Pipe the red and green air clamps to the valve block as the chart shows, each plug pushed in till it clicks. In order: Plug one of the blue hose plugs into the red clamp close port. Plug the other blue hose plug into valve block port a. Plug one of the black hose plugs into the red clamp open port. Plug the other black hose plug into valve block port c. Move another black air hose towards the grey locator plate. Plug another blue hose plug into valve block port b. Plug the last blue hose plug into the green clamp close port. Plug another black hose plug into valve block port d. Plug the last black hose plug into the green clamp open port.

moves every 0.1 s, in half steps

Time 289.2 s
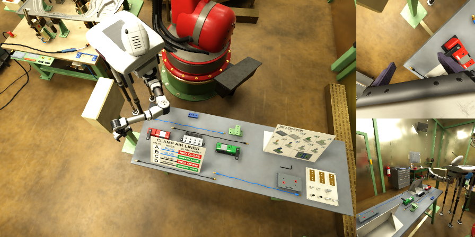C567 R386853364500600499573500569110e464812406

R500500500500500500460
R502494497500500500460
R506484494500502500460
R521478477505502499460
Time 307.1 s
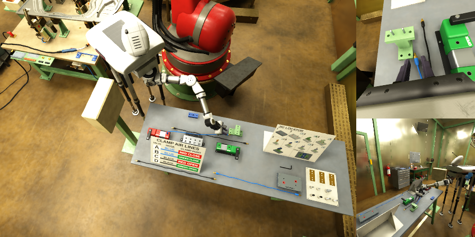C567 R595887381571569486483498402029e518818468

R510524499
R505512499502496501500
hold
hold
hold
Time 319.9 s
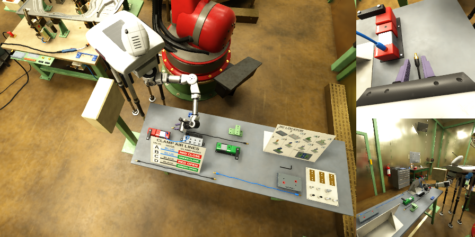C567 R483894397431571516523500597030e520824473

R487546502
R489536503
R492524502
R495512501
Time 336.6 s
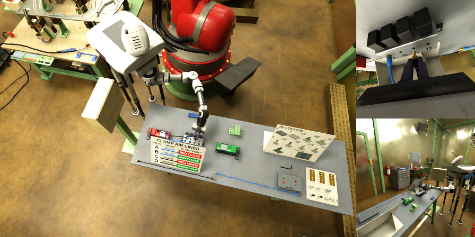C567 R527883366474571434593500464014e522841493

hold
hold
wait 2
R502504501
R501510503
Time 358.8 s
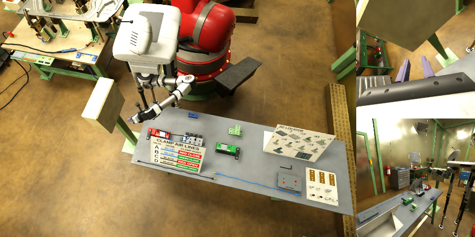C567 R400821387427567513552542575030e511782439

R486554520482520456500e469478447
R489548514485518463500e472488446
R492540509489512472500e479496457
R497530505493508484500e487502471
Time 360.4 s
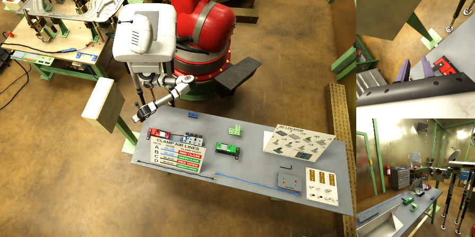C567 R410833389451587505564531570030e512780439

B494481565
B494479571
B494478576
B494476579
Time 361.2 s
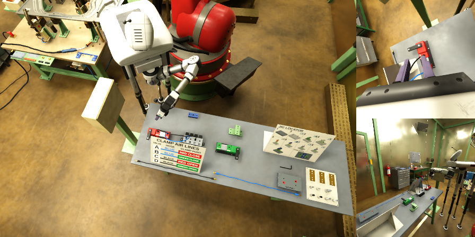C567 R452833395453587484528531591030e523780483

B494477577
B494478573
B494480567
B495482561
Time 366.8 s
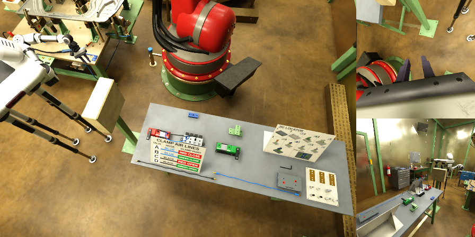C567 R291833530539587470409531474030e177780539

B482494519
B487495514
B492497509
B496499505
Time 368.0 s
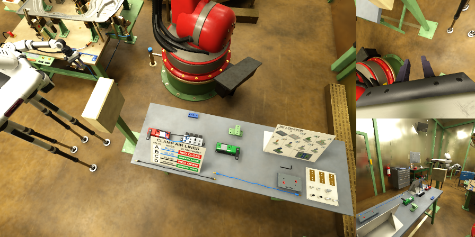C567 R280833520541587473411531466030e166780519

B466480517
B462478519
B459475521
B456473523
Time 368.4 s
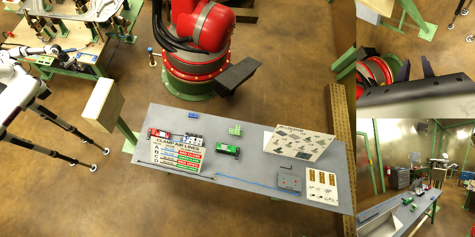C567 R275833505543587475414531461030e162780499

B453471525
B450469526
B447468527
B444466528
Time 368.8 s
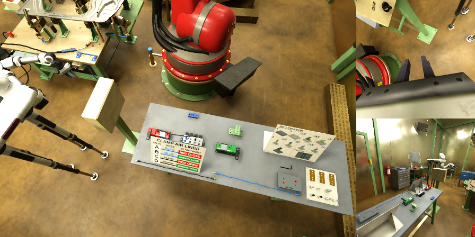C567 R269833486544587479417531454030e157780472

B442464530
B440463531
B439462532
B437461533
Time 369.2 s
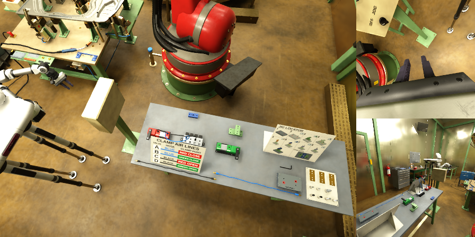C567 R265833463546587483421531447030e154780439

B436460534
B434459534
B433459534
B433459534
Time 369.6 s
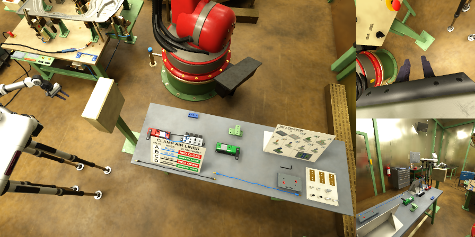C567 R262833441547587487426531441030e155780403

B433459534
B434458535
B434458535
B434459534
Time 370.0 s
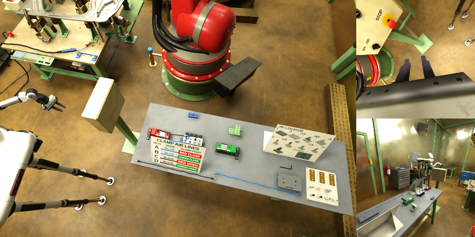C567 R262833415549587492432531433030e159780366

B435460533
B436461533
B438461533
B439462531
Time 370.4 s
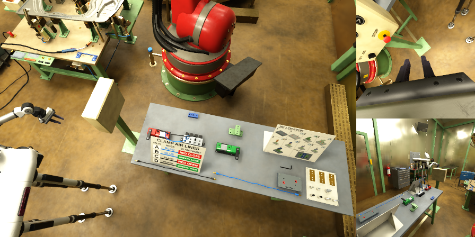C567 R265833387549587497440531427030e166780331

B441464530
B443466529
B446467528
B448468527
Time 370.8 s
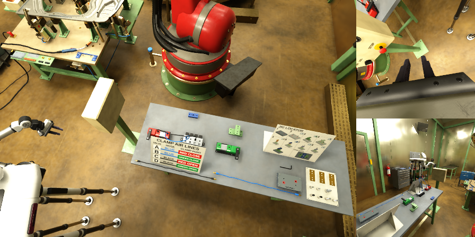C567 R269833365549587501446531422030e175780301

B451470525
B454472524
B458474522
B461476520
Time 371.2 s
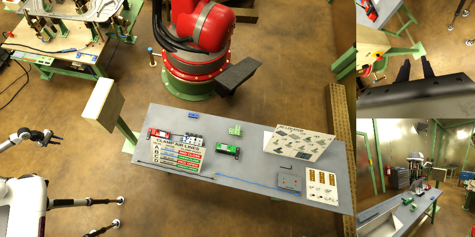C567 R274833347549587505452531418030e184780277

B464479518
B468481517
B472483515
B476486512
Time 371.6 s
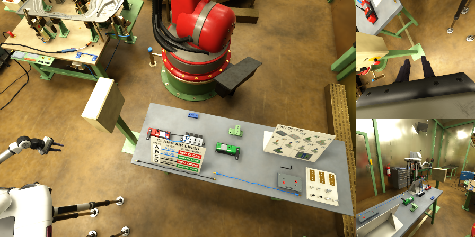C567 R277833335549587507456531416030e192780261

B480488510
B484491508
B488493506
B493496504
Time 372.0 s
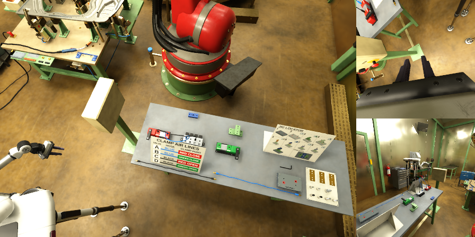C567 R280833329548587508458531415030e196780253

hold
hold
hold
hold
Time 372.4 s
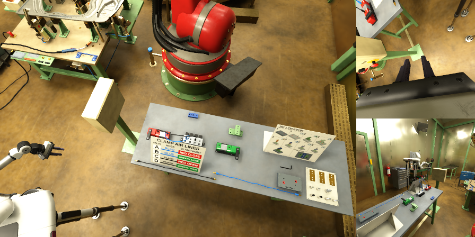C567 R280833329548587508458531415030e196780252

hold
hold
B500498499
B500495498
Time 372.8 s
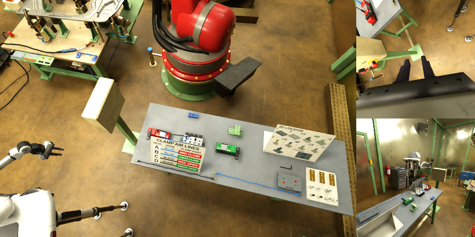C567 R280833328548587508458531415030e197780252

B499492497
B498490496
B498488495
B498485494
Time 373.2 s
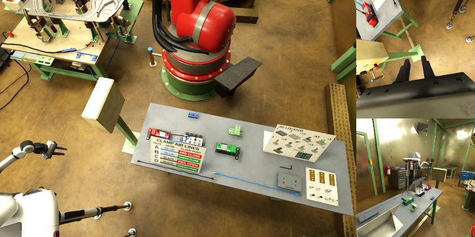C567 R286833329549587508457531415030e201780254

B498482494
B497480493
B497478491
B497476490
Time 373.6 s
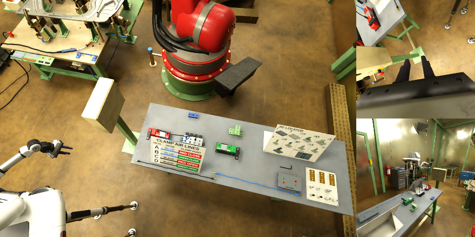C567 R297833331549587507456531416030e211780257

B497473490
B496471489
B495469488
B495467487
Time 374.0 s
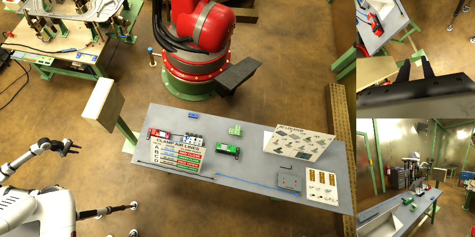C567 R313833332549587505453531418030e225780261

B495465487
B495464486
B495462485
B495461485
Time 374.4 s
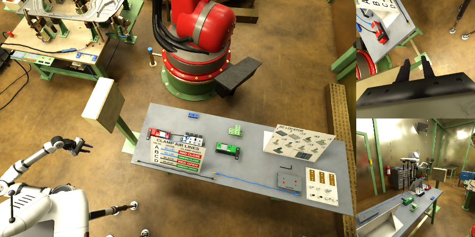C567 R334833333549587503450531420030e243780266

B494459484
B494458484
B493456483
B493455483
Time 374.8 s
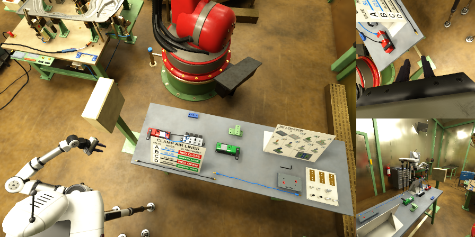C567 R358833334549587501446531422030e264780271

B493454482
B494454482
B494453482
B493453482
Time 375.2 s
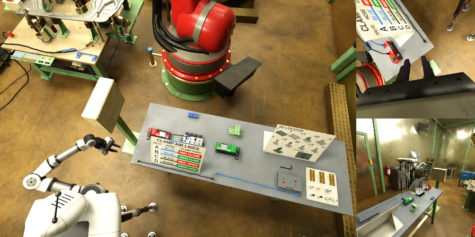C567 R385833333549587498442531425030e287780275

B493452481
B493452481
B493452481
B493452482
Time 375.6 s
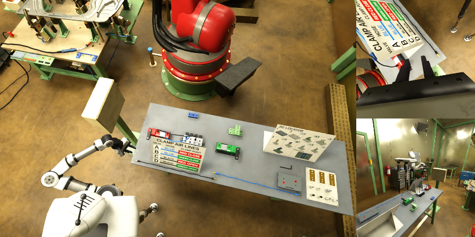C567 R412833331549587496438531428030e312780278

B493452481
B493452481
B493452482
B493453482
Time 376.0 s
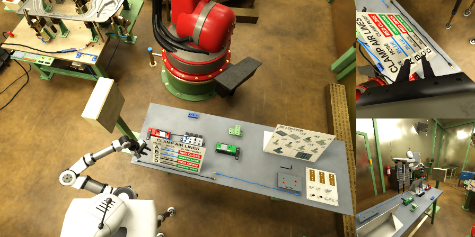C567 R440833327549587493434531432030e337780280

B493454482
B493455482
B494456483
B494457484
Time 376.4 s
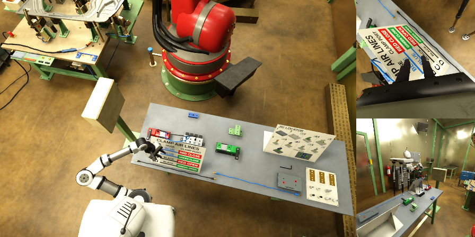C567 R466833321548587491431531435030e360780280

B494458484
B494459484
B495461485
B495463486
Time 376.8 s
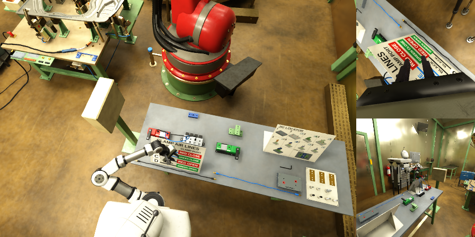C567 R489833316548587488428531438030e382780279

B495465486
B495466487
B496468487
B496470488
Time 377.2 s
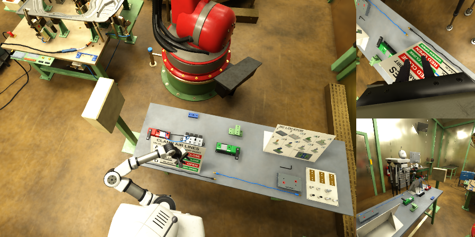C567 R508833310547587487425531441030e399780278

B496472489
B496474491
B497476491
B497479492
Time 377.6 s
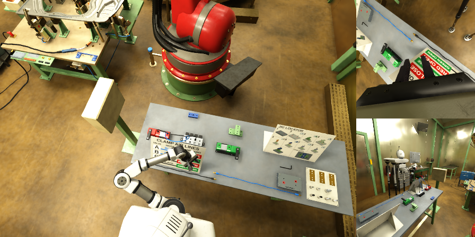C567 R522833306547587485424531443030e413780276

B497481492
B498483494
B498486494
B499489496
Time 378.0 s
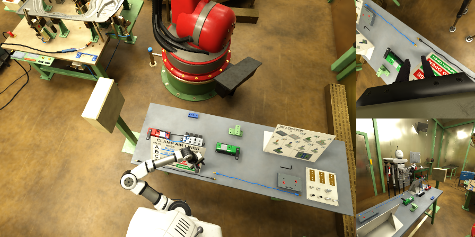C567 R531833303547587484423531445030e422780275

B499491496
B499493498
hold
hold
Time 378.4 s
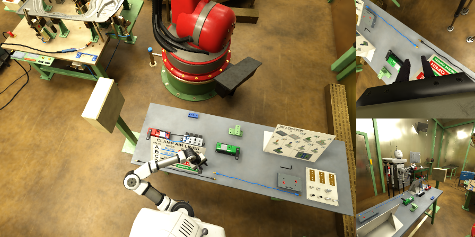C567 R535833301546587484422531445030e425780274

hold
hold
hold
R505492499496500500500e504508512
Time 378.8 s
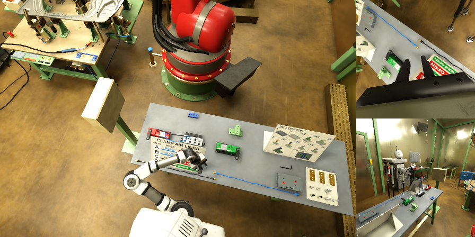C567 R535833301546587484422531445030e425780274

R512488500492500502500e511514525
R531510502494492510500e528510547
R548542498497480517500e544512563
R550572490493472516500e542528567
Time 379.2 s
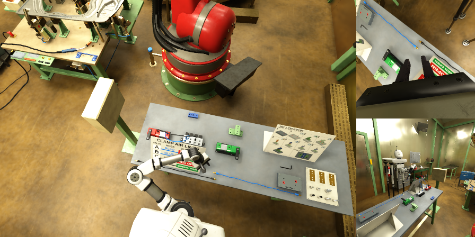C567 R541835301542589483424524439030e430782283

R541590485489466510500e531526549
R532598482485464502500e521520531
R528598477483466497500e514518523
R524598475479466492500e505534519
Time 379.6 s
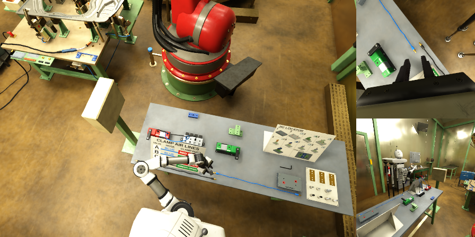C567 R549855297543589484441514421030e436787292

R522598476478466487500e498546515
R520598475476466481500e492558509
R519596476477466479500e485566505
R515588479480470479500
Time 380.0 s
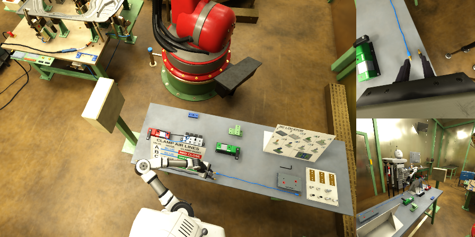C567 R553876292557580482462505407030e435799294

R511574481483474481500
R509558485489480484500
R509542489493488489500
R506524494
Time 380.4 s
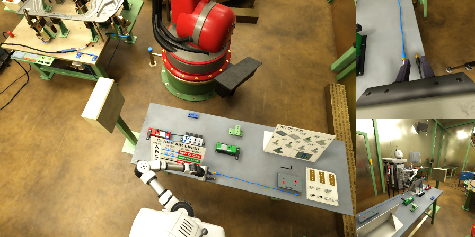C567 R555888289568571483476500403030e432812294

R503512499
R500504500
R500502500500498500500
hold
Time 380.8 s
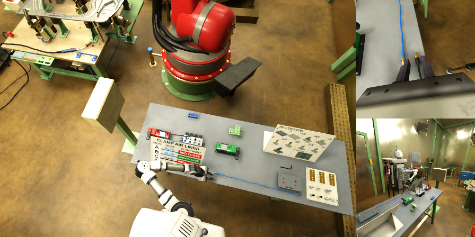C567 R556890289569570484477500403030e432813294

R500500500500500500500
hold
hold
R507516497
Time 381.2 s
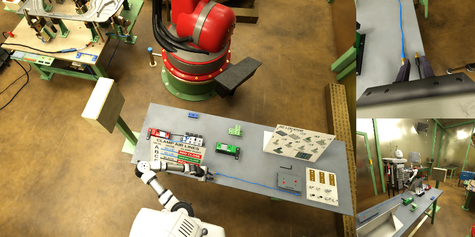C567 R556890289569570484477500403030e432813294

R515532495500502500500
R517542494
R516542496
R512534496
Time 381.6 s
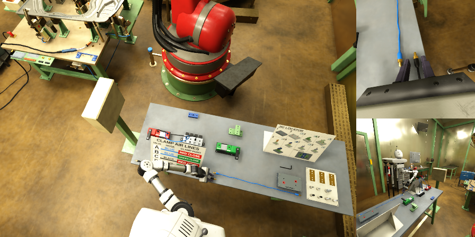C567 R559898288569570483476500403030e436820297

R507522500
R503510499
hold
R500500500
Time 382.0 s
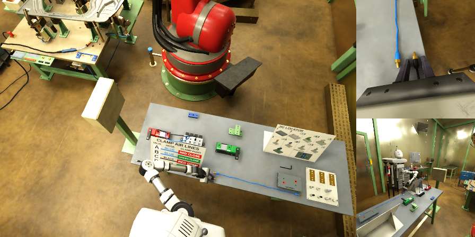C567 R560901287569570483476500403030e437823297

R499500502499500502470
hold
R500500500
hold
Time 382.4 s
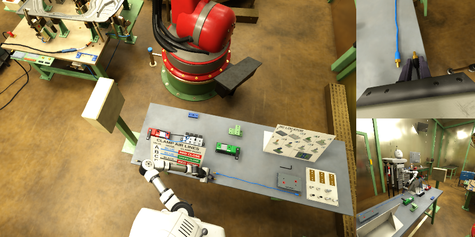C567 R560901288568571483476500403014e437822298

hold
hold
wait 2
R503486499502502501500
R508470498500504504500
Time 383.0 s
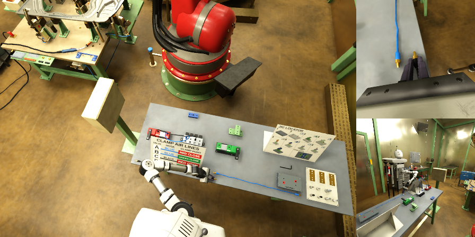C567 R560900288568571483476500403013e437822298

R532460493497512517500
R559456486493520528500
R587460479493524531500
R599466475496520526500
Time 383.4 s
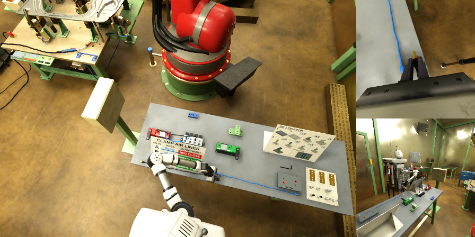C567 R571891285553580473465491407013e456812310

R604472474498516520500
R604476474497512517500
R609482474497508512500
R610486475498506511500
